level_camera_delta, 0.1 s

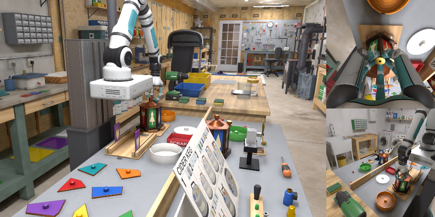R -53 380 1634, -3 99 -11, 33 -10 -94, 19, tips 0 -17 147, 16 -5 146, 9 14 146, -12 15 147, -18 -6 147. Base. Camera 554, 0 26 97, 100 -1 0

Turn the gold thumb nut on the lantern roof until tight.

R499500498498548496487t500500500m500499499r500500500l500500500 B500500500
